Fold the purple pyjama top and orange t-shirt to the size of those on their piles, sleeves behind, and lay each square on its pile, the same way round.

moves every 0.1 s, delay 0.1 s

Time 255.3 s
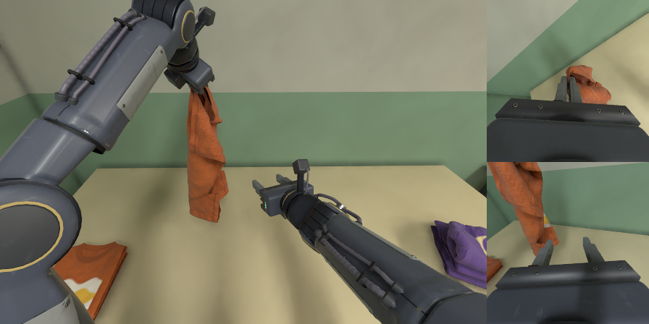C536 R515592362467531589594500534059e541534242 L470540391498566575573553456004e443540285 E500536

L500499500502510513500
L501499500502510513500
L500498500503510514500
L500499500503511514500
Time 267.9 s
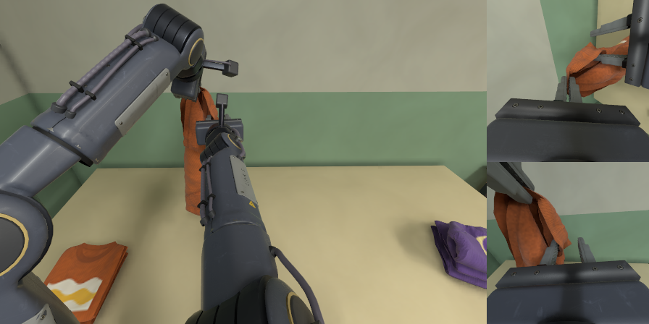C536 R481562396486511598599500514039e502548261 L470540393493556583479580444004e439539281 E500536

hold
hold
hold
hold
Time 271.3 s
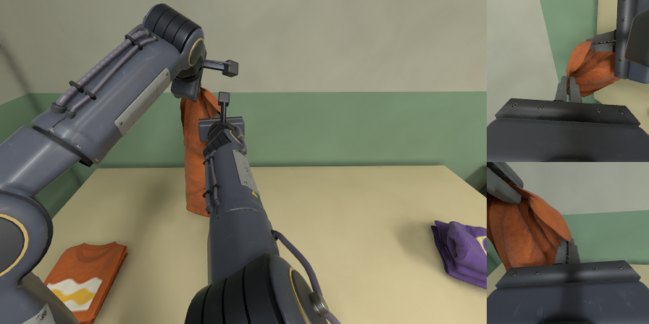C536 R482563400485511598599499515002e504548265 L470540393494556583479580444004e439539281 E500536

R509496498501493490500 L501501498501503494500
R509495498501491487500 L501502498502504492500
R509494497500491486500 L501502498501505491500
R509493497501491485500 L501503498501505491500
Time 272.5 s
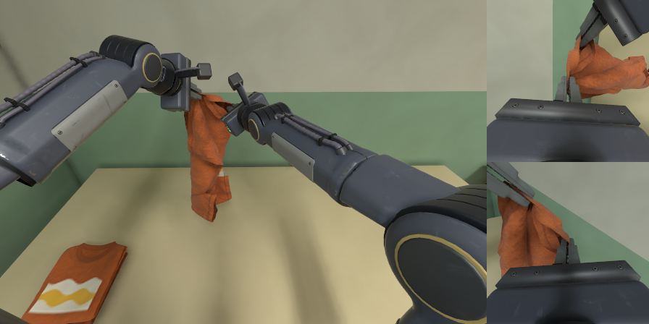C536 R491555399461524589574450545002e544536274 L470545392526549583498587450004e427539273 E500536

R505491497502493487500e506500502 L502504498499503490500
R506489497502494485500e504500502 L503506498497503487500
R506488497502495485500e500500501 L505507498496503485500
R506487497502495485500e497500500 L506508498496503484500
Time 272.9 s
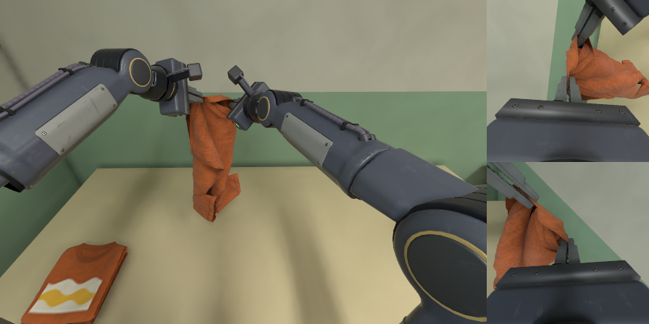C536 R494551398459530586556434550002e546536274 L472548392540545580513583446004e424540273 E500536

R505486497503494485500e495501501 L507509498496503483500
R504486497503495485500e494501501 L508509498495503483500
R505486497502495485500e492501502 L509508498495503484500
R505488498502495485500e491501503 L509507498496503484500
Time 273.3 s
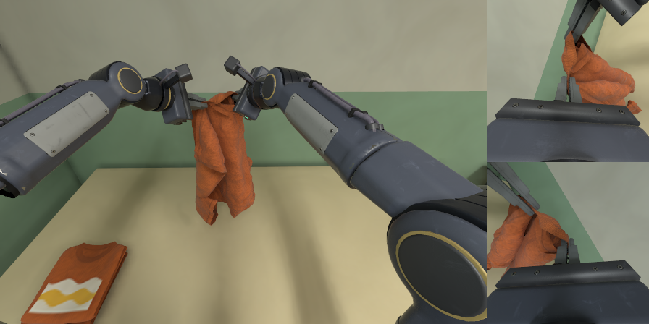C536 R495546397460536584539423551002e544536274 L474551391552540575528575440004e421541273 E500536

R504489498502495485500e490502504 L509508498496503484500
R502491498502496486500e489502503 L508507499494502484500
R502492498502496488500e489502503 L508505499493501485500
R502493498502497490500e489502502 L507504499492500485500
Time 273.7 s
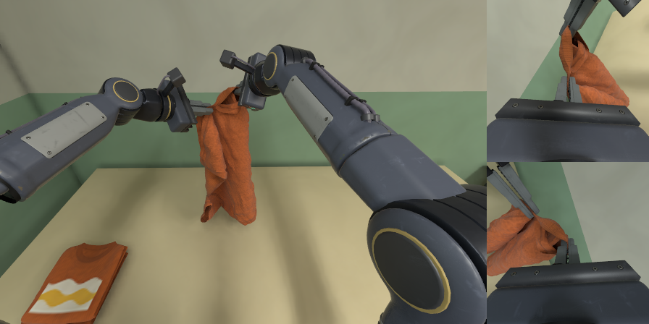C536 R497542397462542582517416551002e539537275 L478555391563532570544560433004e419542275 E500536

R503493498502497490500e489503502 L507504499491499486500
R502493498502497490500e488503503 L508504498491500485500
R502494498501497490500e488503504 L508504498491500485500
R502495498501498491500e488503504 L507505499491500485500
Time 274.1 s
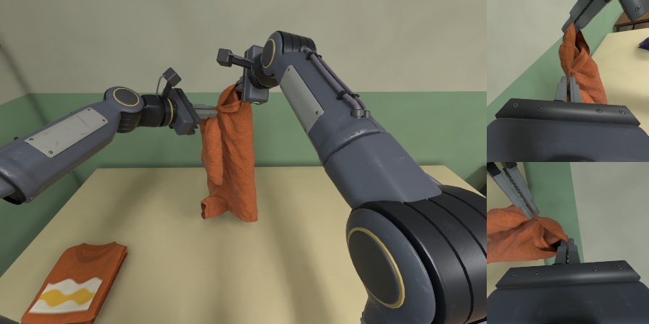C536 R497540396465546582502413550002e535538276 L481557391569527567555539426004e417544277 E500536

R501495498502498491500e488504504 L508503499492500486500
R501495498502497490500e488504504 L507503499492499486500
R501496498501497490500e488504505 L508503498491499485500
R502497498501497491500e491504505 L507502499492500487500
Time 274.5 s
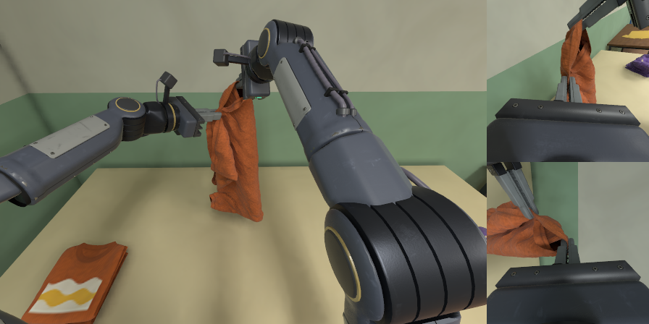C536 R497538396468549581490413548002e530540277 L483558391573521565562519424004e416545279 E500536

R501498499501498493500 L506501499494500490500
R502498499501499496500 L503500499497500494500
L502500498499500497500
hold
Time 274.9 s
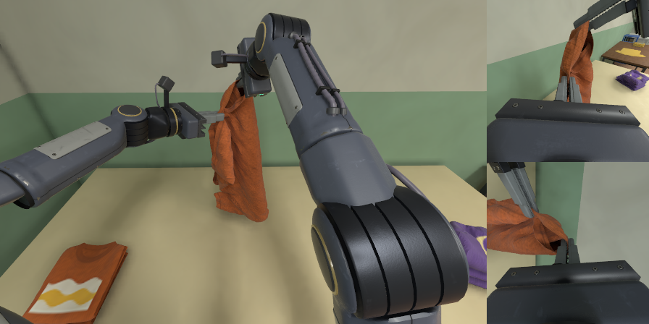C536 R498538396470550581483413547002e528540278 L485559391575517563563508423004e415546280 E500536

hold
hold
hold
hold
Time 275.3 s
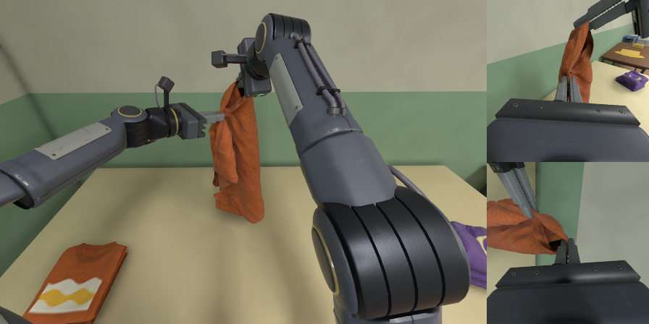C536 R498538396470550581483413547002e528540278 L485559391575517563563508423004e414546280 E500536

hold
hold
hold
hold
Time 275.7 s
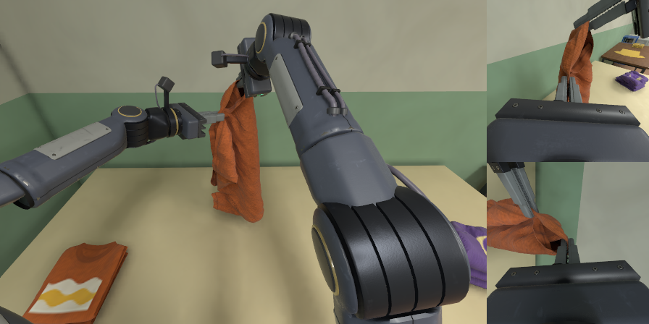C536 R498538396470550581483413547002e528540278 L485559391575517563563509423004e414546280 E500536

hold
hold
hold
hold
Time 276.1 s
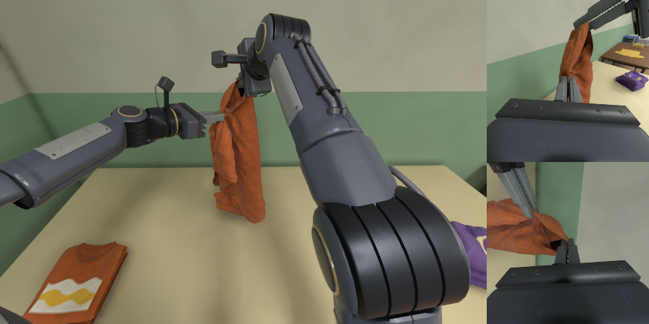C536 R498538396470550581483413547002e528540278 L485559391575517563563509423004e414546280 E500536

hold
hold
hold
hold
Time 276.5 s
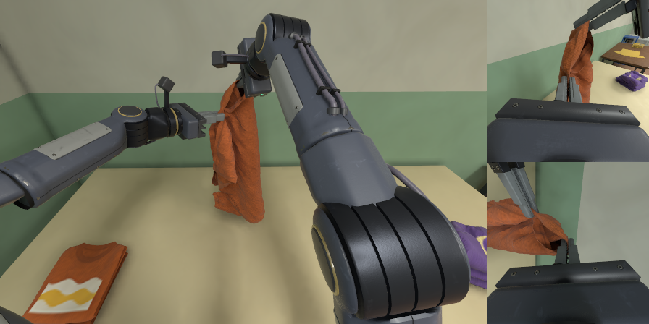C536 R498538396470550581483413547002e528540278 L485559391575517563563509423004e414546280 E500536

hold
hold
hold
hold
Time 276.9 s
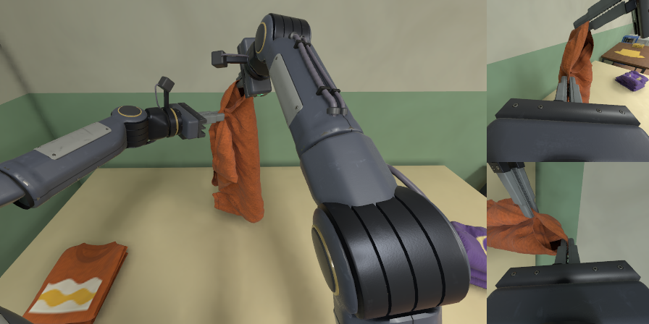C536 R498538396470550581483413547002e528540278 L485559391575517563563509423004e414546280 E500536

hold
hold
hold
hold
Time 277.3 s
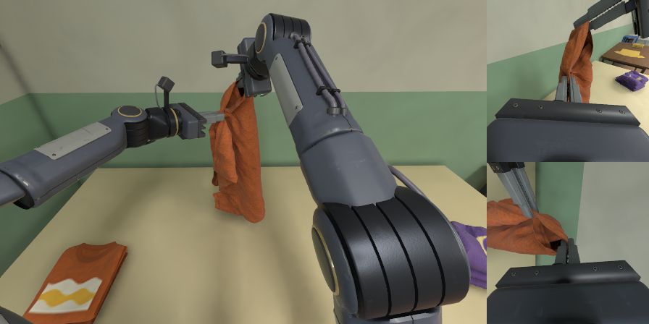C536 R498538396470550581483413547002e528540278 L485559391575517563563509423004e414546280 E500536

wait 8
L501500498500500500507
L501500498500500500528
L500500498
L498501497500500501537
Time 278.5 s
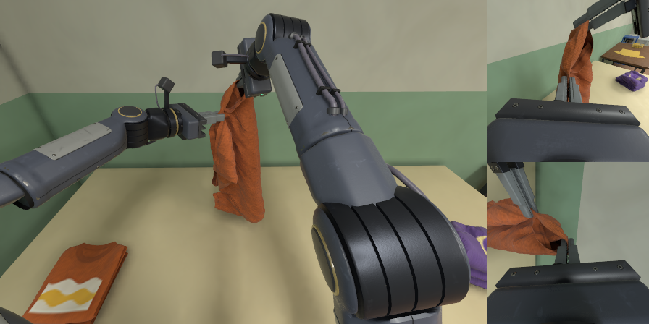C536 R498538396470550581483413547002e528540278 L485559391575517563563508423004e414546280 E500536

L495503494499500500500
L490506490498500499525
L482512483498501498500
L475519478498502498500
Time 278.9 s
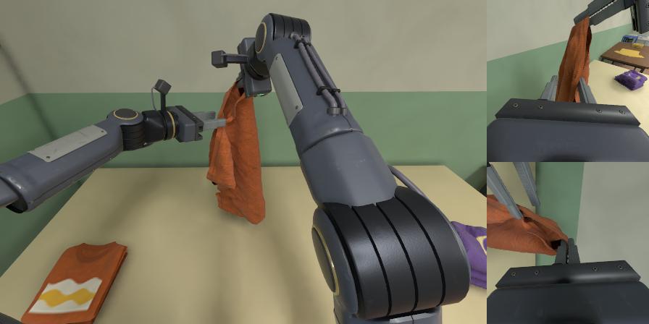C536 R498538396470550581483413547002e528540278 L481561388576518563563507423043e412545276 E500536

L477523480498502499500
L482525485498502499503
R501500499 L487526490
L488528492499502499500
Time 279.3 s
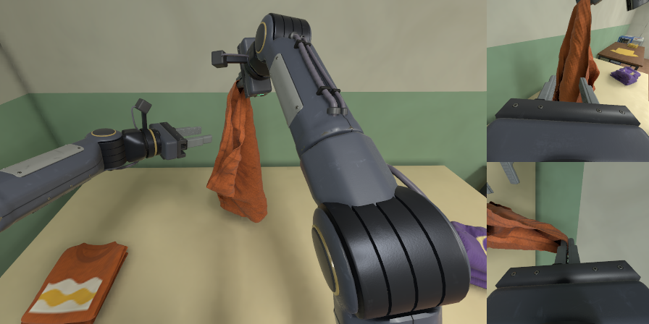C536 R498538396470550581483413547002e529540278 L472571382577518561561503421046e410545271 E500536

L490530492e495503503
L490532492
L492534493499501500500
L493537495499502500504
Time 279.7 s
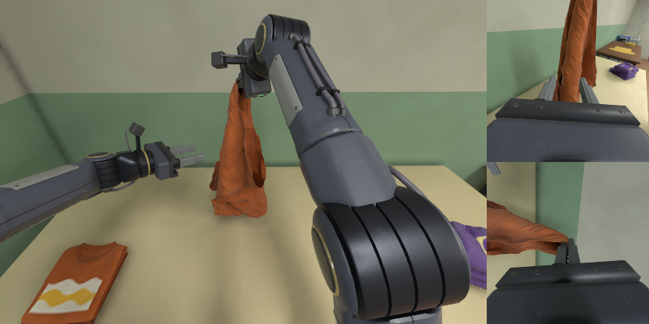C536 R497538396470550581483413547002e528540278 L467587378579518559560502420046e407547272 E500536

L495538496499502500500
L496538496
L499532497499501499500
L500523498
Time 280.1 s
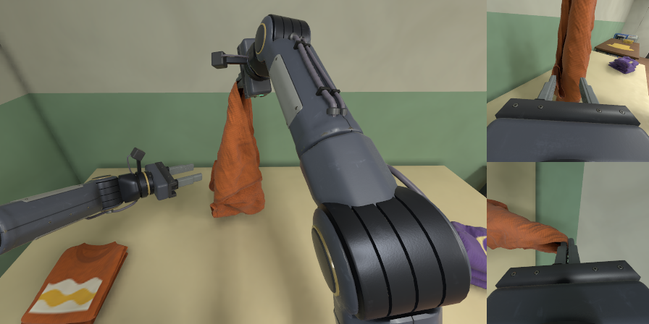C536 R497538396470550581483413547002e529540278 L465602377580518557558500418050e401553278 E500536

L501512499
L501504499
hold
hold
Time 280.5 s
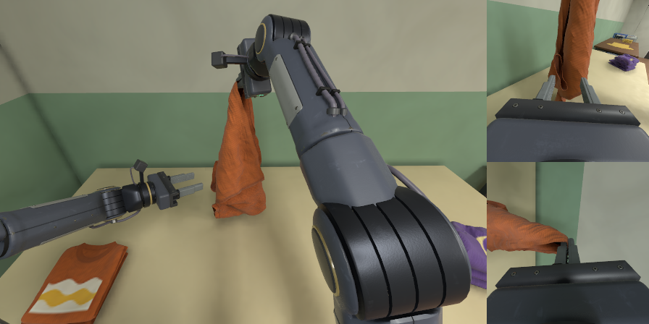C536 R497538396470550581483413547002e529540278 L465606377580517557558500418050e400555279 E500536

hold
hold
hold
hold
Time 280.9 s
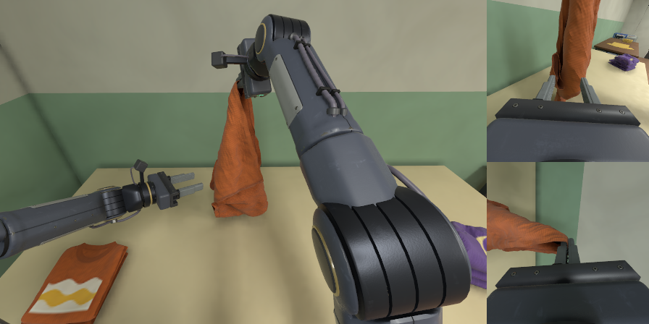C536 R497538396470550581483413547002e529540278 L465606377580518557558500418050e400554279 E500536

hold
hold
hold
hold
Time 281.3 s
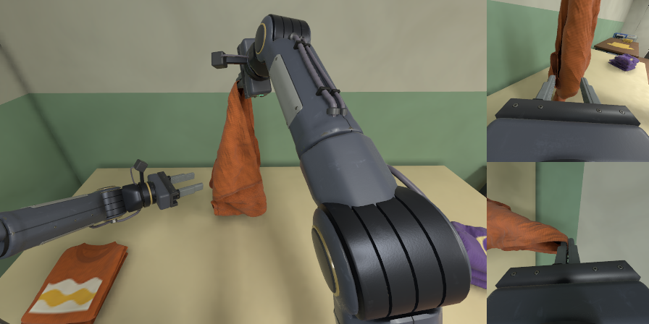C536 R497538396470550581483413547002e529540278 L465606377580518557558500418050e400554279 E500536

hold
hold
hold
hold
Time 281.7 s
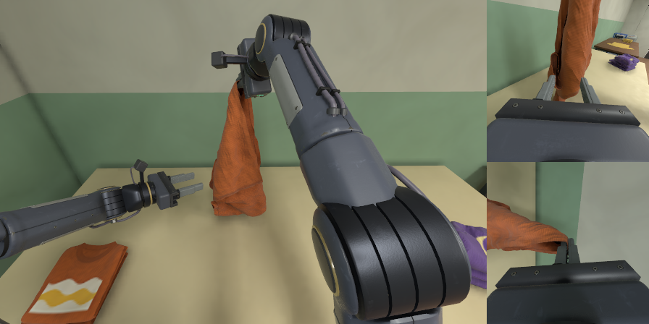C536 R497538396470550581483413547002e529540278 L465606377580518557558500418050e400554279 E500536

hold
hold
hold
hold
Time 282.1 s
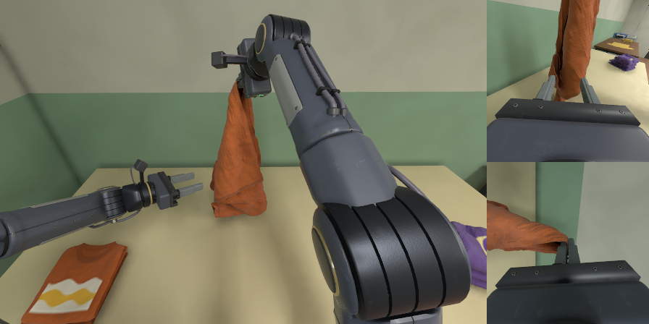C536 R497538396470550581483413547002e529540278 L465606377580518557558500418050e400554279 E500536

hold
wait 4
R502499499499502502500 L501500497
R503499499498504505500 L501500496500499500500
R504499499497506508500 L501500495500497500500
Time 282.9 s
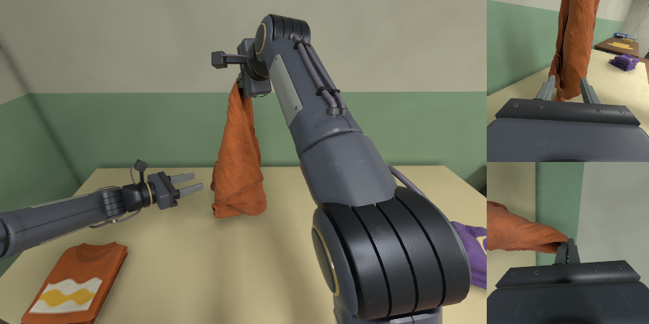C536 R498538396471550581487414549002e528540278 L465606377580518557558500419050e400554279 E500536

R505499499497507510500 L501501494500497501500
R505498499496508510500 L501501493500497501500
R505498499496508510500 L502501494500497500500
R505499499496509511500 L502501494500497500500
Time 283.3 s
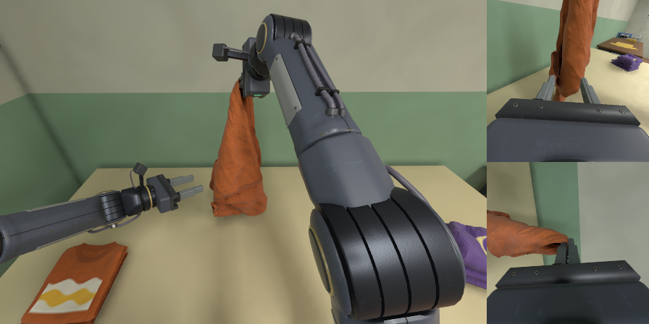C536 R499538397473551582505416554002e527541278 L465606375577518561562500421050e401553276 E500536

R505499499496509511500 L502501494501497500500
R505499499496509511500 L502501493501497500500
R505499500496508511500 L502501493500497500500
R505499500496508511500 L502501494500497500500
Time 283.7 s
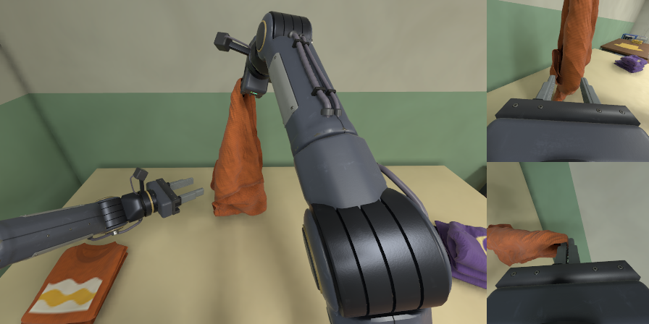C536 R501538397475551582523421557002e526541279 L466607373575518564565500424050e401552274 E500536

R506499499496509511500 L502501495500496500500
R505499499495509511500 L503501494500496500500
R504498499495508511500 L503501494500497500500
R505499500496508511500 L503501495500497500500
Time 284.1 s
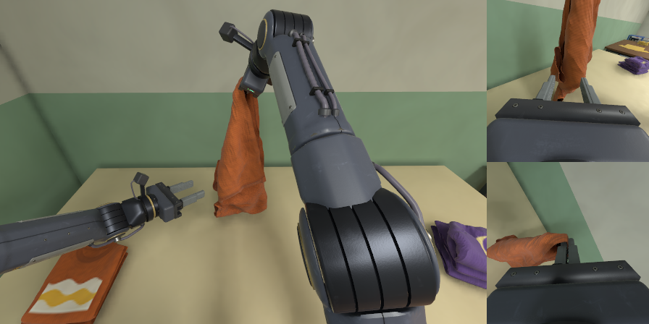C536 R502538397477553582542430557002e525542280 L466608371571518568569500428050e402550272 E500536

R505499499496509511500 L502501495500497500500
R504499498496509510500 L502501494500497500500
R504499499496508510500 L502501495500497501500
R504499500496508511500 L503501495501497501500
